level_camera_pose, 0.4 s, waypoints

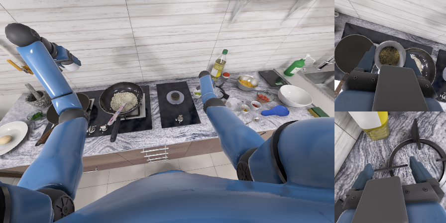R 364 667 743, 48 73 48, 71 0 -71, 94. L -522 355 552, -14 81 56, 97 0 24, 69. Base. Head -10 56. Camera 713, 0 83 56, 100 0 0
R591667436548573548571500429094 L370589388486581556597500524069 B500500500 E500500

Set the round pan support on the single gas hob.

R591667436548573548571500429070 L370589388486581556597500524059 E501500
